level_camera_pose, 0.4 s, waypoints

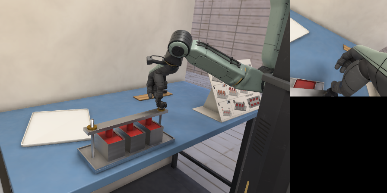R 62 294 833, -1 100 1, -29 -1 96, 37, tips 19 31 148, 31 86 150, 8 87 150, -13 49 79. Base. Camera 448, 2 33 94, 100 -6 0
R515573458499600501471499596037t500500500i500500500m500500500r500500500 B500500500

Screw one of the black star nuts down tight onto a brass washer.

R524574454500600501471499596045t497492501
